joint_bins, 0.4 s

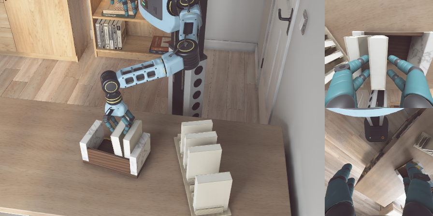R joints 124 10 -79 102 126 -97 8, 282 45 506, 0 0 -100, 0 100 0, 112, tips 19 -66 131, 19 66 131, -19 66 131, -19 -66 131. L joints 74 58 -84 77 -101 86 -34, 512 404 195, -8 10 -99, 59 -80 -13, 38, tips 19 27 131, 19 -27 131, -19 -27 131, -19 28 131. Torso joints 806. Base. Camera 1014 1473 1299, -42 -64 -65, -84 55 0

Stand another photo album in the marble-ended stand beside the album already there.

128 128 128 128 128 128 128 255 128 128 128 128 128 128 128 128 128 128 128 128 129 127 129 127 128 130 128 93 128 128 128 128 127 128 128 128 128 128 128 128 128 128 128 128
